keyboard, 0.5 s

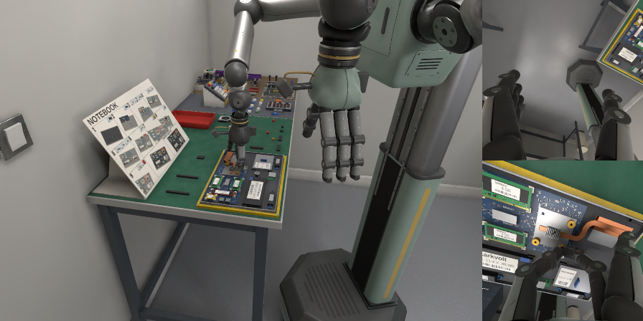R -4 572 933, 0 100 0, -20 0 98, 0, tips 0 -8 145, 23 91 138, 0 6 145, -23 91 138. L 145 260 467, 0 100 0, -17 0 98, 126, tips 0 76 145, 23 -74 147, 0 -74 147, -23 -74 147. Base. Camera 620, 0 52 85, 100 0 0

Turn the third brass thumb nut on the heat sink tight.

R> w1 e60 L> a1
